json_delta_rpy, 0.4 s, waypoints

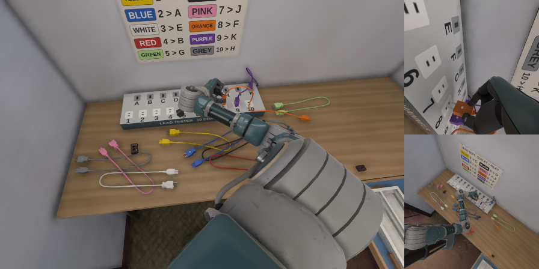R 441 -517 99, -47 -65 -60, 79 -61 4, 5, tips 17 31 124, 16 59 125, 7 45 62, -10 43 56, -22 42 51. Base. Head -45 57. Camera 102 -54 692, 38 -38 -84, -71 -71 0

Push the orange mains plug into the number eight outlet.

{"arm": {"position": {"x": 0.1, "y": 0.4, "z": -6.2}, "rotation": {"roll": 0.0, "pitch": 0.7, "yaw": 0.2}, "grip": 0.00, "thumb": {"thumb_x": 1.2, "thumb_y": 11.3, "thumb_z": -3.4}, "index": {"index_x": 1.9, "index_y": -12.1, "index_z": -4.1}, "middle": {"middle_x": -0.1, "middle_y": 0.1, "middle_z": 0.9}, "ring": {"ring_x": -0.2, "ring_y": 0.2, "ring_z": -0.4}, "little": {"little_x": 0.6, "little_y": -0.7, "little_z": 0.1}}, "base": {"forward": 0.0, "left": -0.1, "turn_left": 0.0}}
